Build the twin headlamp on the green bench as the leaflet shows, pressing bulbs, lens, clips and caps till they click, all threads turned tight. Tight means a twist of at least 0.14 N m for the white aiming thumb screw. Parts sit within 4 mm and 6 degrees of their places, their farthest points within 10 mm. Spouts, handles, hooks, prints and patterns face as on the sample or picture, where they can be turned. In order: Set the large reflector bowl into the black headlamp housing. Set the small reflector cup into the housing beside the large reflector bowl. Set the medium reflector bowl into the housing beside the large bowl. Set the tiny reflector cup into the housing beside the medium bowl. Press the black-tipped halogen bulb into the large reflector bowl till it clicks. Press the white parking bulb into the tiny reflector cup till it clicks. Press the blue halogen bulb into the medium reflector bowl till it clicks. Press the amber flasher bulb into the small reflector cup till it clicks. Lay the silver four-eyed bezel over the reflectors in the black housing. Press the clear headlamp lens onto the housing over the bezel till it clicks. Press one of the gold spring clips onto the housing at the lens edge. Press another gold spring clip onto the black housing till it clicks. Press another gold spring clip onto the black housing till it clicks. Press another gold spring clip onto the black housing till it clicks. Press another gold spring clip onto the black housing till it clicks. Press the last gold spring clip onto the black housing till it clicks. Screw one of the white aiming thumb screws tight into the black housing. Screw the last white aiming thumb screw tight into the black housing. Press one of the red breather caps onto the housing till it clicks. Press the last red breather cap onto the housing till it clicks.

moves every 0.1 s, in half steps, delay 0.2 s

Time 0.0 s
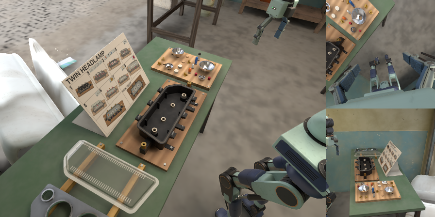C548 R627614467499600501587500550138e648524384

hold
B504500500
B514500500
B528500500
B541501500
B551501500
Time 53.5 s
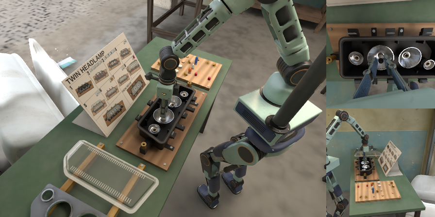C548 R513668402499600500521500598025e579540410

R528474570
R537482590
R541488598501500498504
R543494603
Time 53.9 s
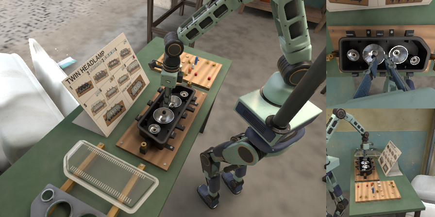C548 R517662413499600500521501598025e586535416

R543496603
R543498603500502500500
R542498601
R541502603
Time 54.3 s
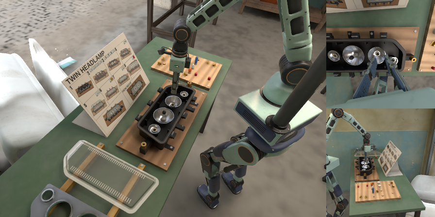C548 R527660438500600500521501598029e592532424

R542504601
R543504603
R543504603
R542506601501502498500e505508534
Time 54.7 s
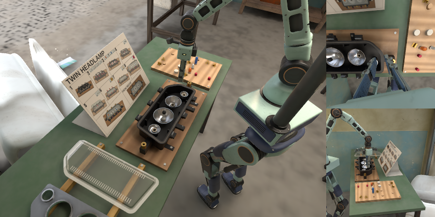C548 R535660457500600500522500598029e596532432

R539508602e502512535
R541510603
R543510603
R543512603502502501500
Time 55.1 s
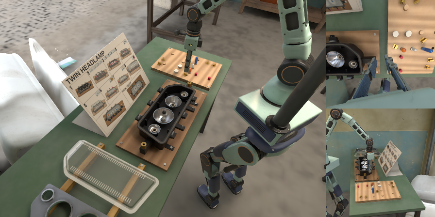C548 R544662480500600500522500597029e597535441

R540518600
R537522590
R531526578
R521528553
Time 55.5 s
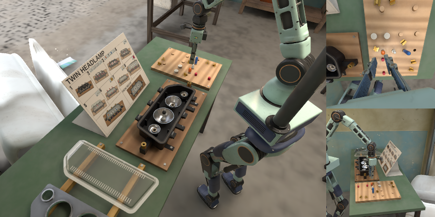C548 R554665502500600500523500597029e598540452

R510526525
R504514508
hold
R500500500
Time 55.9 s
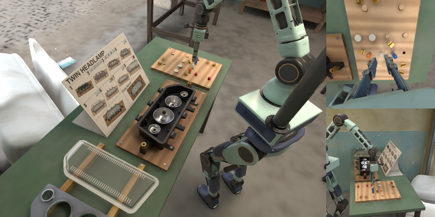C548 R558671511500600500523500597029e598544458

hold
hold
hold
R499518497502500501500
R499534497
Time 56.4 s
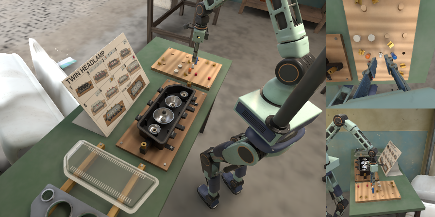C548 R558671512500600501523499597029e598544458

R500546500
R499546502
R500542500
R500532500
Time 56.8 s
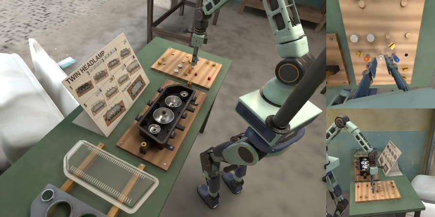C548 R558679511500600501523499597029e595548461

R500518500
R500508500
hold
hold
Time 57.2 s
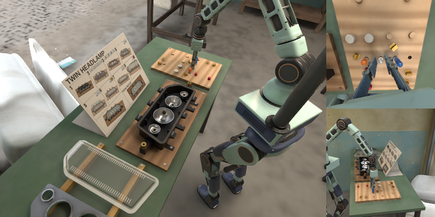C548 R557684511500600501523499597029e594550462

R500500500499502502471
hold
R500500500500500500500
hold
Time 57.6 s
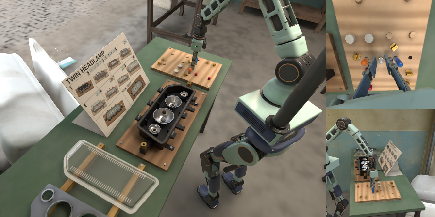C548 R558684511499600501524499597022e595550463

hold
hold
hold
hold
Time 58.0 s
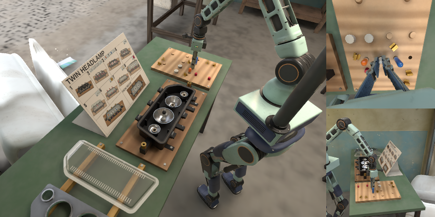C548 R557684511500600501524499597011e594550463

hold
hold
R500474500
R500446496
R495426473
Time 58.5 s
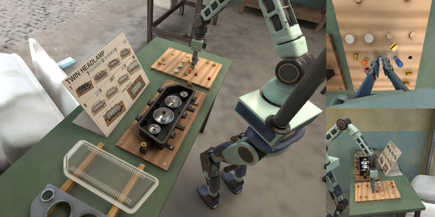C548 R558684511500600501524499597011e595549462

R487422448
R481430425
R476444408
R475460401500498500500
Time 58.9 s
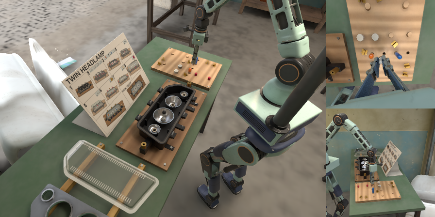C548 R556668504499600502524499597011e599539450

R472470396
R472480396
R471488393
R471494393
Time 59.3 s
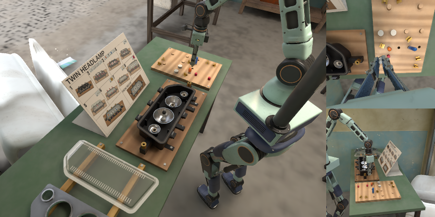C548 R550660482499600502523498597011e602532437

R472500392498498499500
R472508392
R472518398
R474530407
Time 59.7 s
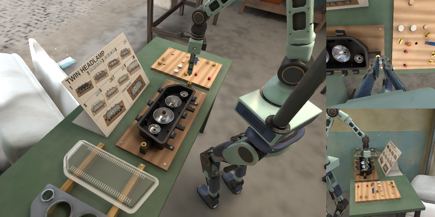C548 R544659458499600502522498597011e601529428

R480540422
R487540455
R494532483
R501518498
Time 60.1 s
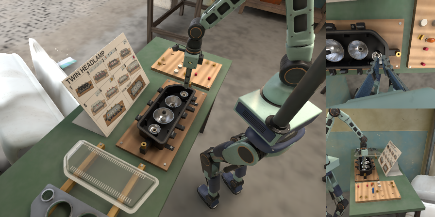C548 R538667439499600502522498598011e595531424

hold
hold
hold
hold
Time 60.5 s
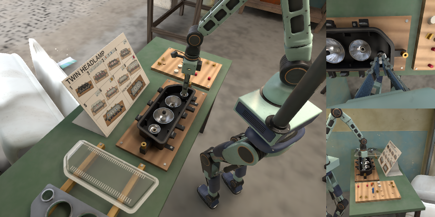C548 R538669439499600501522499598011e594532425

R499504502498500499500
R499508502
R499510502498498499500
R500510500
R500512500
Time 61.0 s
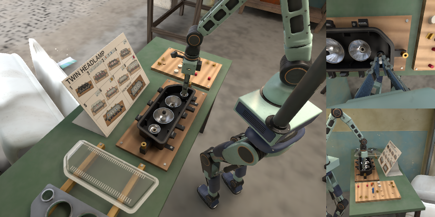C548 R538670439499600500522500598011e592533426

R500512500
R500512500
R501512498
R501512498
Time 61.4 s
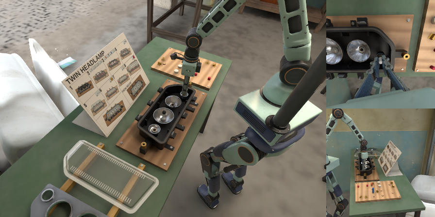C548 R538673439499600500521500598011e591534426

R500516500
R500520500
R500524500
hold
